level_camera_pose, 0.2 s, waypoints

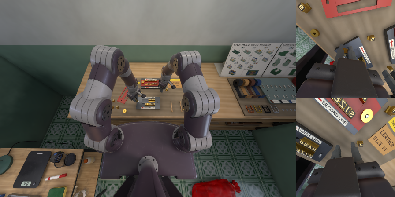R 127 721 472, 0 100 0, 63 0 78, 34. L -105 709 369, -1 100 0, 68 0 74, 15. Base. Head 0 62. Camera 794, 0 88 47, 100 0 0
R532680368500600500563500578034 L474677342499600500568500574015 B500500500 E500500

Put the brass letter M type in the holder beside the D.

R539680374500600501573500569034 L487677345500600500528500596009 E500499
